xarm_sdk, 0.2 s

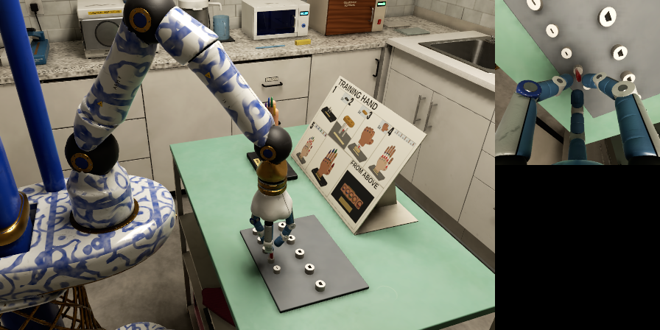R 411 -203 66, 2 1 -100, 52 -85 1, 14, tips 0 -15 147, 13 8 147, -13 7 146. Base. Camera 133 -892 715, 26 82 -52, 95 -30 1
arm.set_servo_cartesian([410.9, -203.2, 66.2, 179.6, -1.4, 31.3])
arm.set_gripper_position(86)
arm.move_thumb(0.0, -15.0, 146.6)
arm.move_index(13.1, 7.8, 146.7)
arm.move_middle(-13.3, 7.4, 146.2)
base.move(0.0, 0.0, 0.0)

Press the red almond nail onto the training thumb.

arm.set_servo_cartesian([411.0, -203.1, 66.1, 179.4, -1.4, 31.2])
arm.set_gripper_position(87)
arm.move_thumb(0.0, -14.6, 146.6)
arm.move_index(13.5, 7.3, 146.2)
arm.move_middle(-13.7, 7.1, 146.7)
base.move(-0.1, 0.0, 0.0)
